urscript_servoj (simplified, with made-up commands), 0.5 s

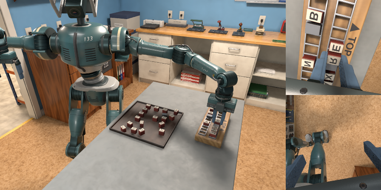R joints 110 85 -84 138 -69 106 -124, 271 -310 1076, 0 0 -100, 0 -100 0, 110. L joints 53 81 -52 53 -96 88 127, 358 697 926, -2 0 -100, 41 91 0, 23. Torso joints 402. Base. Camera 1123 431 1488, -86 -8 -50, -9 100 -1
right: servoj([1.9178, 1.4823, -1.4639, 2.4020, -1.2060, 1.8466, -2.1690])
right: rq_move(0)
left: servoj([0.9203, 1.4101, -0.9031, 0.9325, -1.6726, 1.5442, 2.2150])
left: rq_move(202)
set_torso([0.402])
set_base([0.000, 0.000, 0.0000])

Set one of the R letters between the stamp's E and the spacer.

right: servoj([1.9179, 1.4812, -1.4638, 2.4019, -1.2058, 1.8468, -2.1678])
left: servoj([0.9008, 1.4071, -0.9088, 0.9288, -1.6613, 1.5208, 2.2137])
left: rq_move(223)
